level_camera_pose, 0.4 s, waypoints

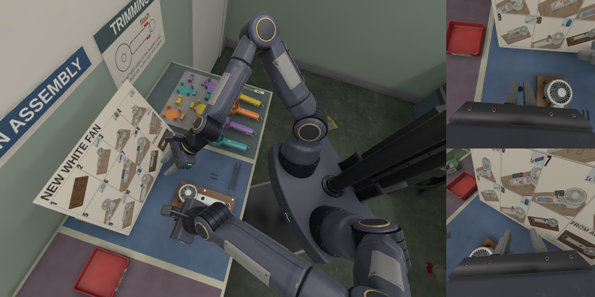R -119 679 292, -60 75 -26, -37 3 93, 40. L -72 681 113, -49 86 15, 29 0 96, 10. Base. Camera 773, 11 87 48, 99 -12 0
R470670323440575474463503593040 L482670278451586515529500596010 B500500500

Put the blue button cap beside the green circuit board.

R467673325436571469457500590040 L498669292441579517529501596000
